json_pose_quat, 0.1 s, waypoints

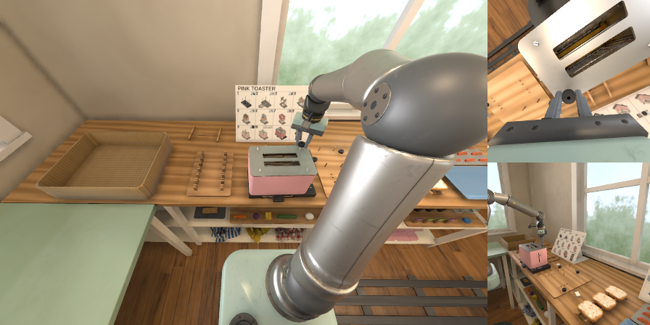R 487 -86 1026, -1 0 -100, 43 90 0, 26. Base. Camera 9 150 1480, 64 0 -77, 0 -100 0
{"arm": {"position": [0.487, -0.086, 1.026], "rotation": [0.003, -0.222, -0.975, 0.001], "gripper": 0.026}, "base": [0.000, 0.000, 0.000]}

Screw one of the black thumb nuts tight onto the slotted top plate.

{"arm": {"position": [0.488, -0.086, 1.018], "rotation": [-0.002, -0.225, -0.974, 0.001], "gripper": 0.016}, "base": [0.000, -0.001, 0.000]}
